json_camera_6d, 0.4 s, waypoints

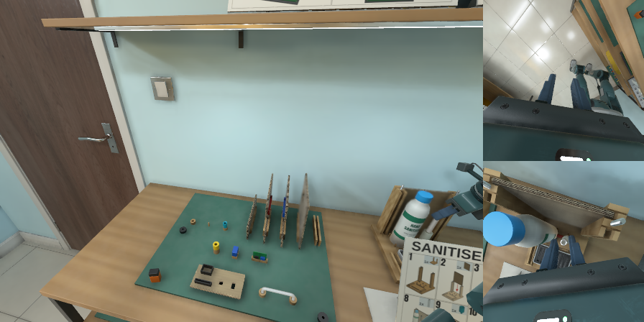R 606 163 634, -13 59 80, 95 -16 28, 21. L -433 202 142, 0 87 50, 91 -20 35, 31. Base. Head -24 30. Camera 623, 0 -87 -50
{"right": {"position": [0.606, 0.163, 0.634], "rotation": [-0.293, -0.791, 0.538, 0.947, -0.162, 0.279], "gripper": 0.021}, "left": {"position": [-0.433, 0.202, 0.142], "rotation": [-0.407, -0.458, 0.790, 0.913, -0.200, 0.355], "gripper": 0.031}, "base": [0.000, 0.000, 0.000], "head": [-0.419, 0.524]}

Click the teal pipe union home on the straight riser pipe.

{"right": {"position": [0.583, 0.086, 0.592], "rotation": [-0.307, -0.790, 0.531, 0.942, -0.174, 0.287], "gripper": 0.029}, "left": {"position": [-0.433, 0.203, 0.142], "rotation": [-0.406, -0.457, 0.791, 0.914, -0.204, 0.351], "gripper": 0.031}, "base": [0.000, 0.000, 0.000], "head": [-0.417, 0.527]}
